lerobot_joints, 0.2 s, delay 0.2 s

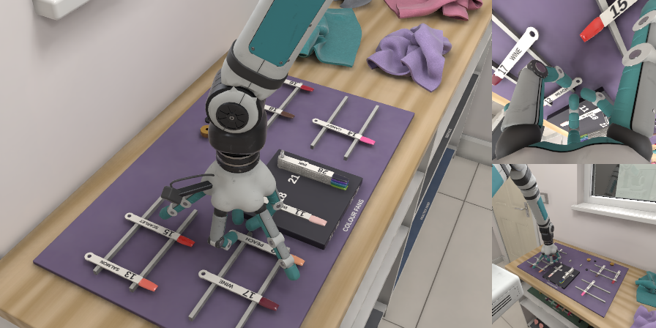R joints -15 52 103 0 25 113, 552 131 26, 0 0 -100, -13 -99 0, 23, tips 0 -19 133, 112 -36 130, 11 16 132, -12 16 132, -113 -37 129. Torso joints 753. Base. Camera 301 686 713, 30 -68 -67, -92 -40 1
{"j1.pos": -14.9, "j2.pos": 51.8, "j3.pos": 103.0, "j4.pos": -0.1, "j5.pos": 25.4, "j6.pos": 112.6, "grip.pos": 14, "thumb_x.pos": 0.0, "thumb_y.pos": -19.3, "thumb_z.pos": 132.5, "index_x.pos": 111.9, "index_y.pos": -36.3, "index_z.pos": 130.1, "middle_x.pos": 11.1, "middle_y.pos": 15.9, "middle_z.pos": 132.2, "ring_x.pos": -11.6, "ring_y.pos": 15.7, "ring_z.pos": 132.4, "little_x.pos": -112.8, "little_y.pos": -36.8, "little_z.pos": 129.2, "t1.pos": 753.0, "forward.pos": 0.0, "left.pos": 0.0, "turn_left.pos": 0.0}

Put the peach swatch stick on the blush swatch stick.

{"j1.pos": -14.9, "j2.pos": 53.6, "j3.pos": 102.1, "j4.pos": -0.1, "j5.pos": 24.4, "j6.pos": 112.6, "grip.pos": 14, "thumb_x.pos": 0.0, "thumb_y.pos": -19.1, "thumb_z.pos": 132.4, "index_x.pos": 113.5, "index_y.pos": -36.7, "index_z.pos": 129.3, "middle_x.pos": 11.1, "middle_y.pos": 16.0, "middle_z.pos": 132.2, "ring_x.pos": -11.4, "ring_y.pos": 16.1, "ring_z.pos": 132.3, "little_x.pos": -112.2, "little_y.pos": -36.0, "little_z.pos": 129.4, "t1.pos": 752.9, "forward.pos": 0.0, "left.pos": 0.0, "turn_left.pos": 0.0}
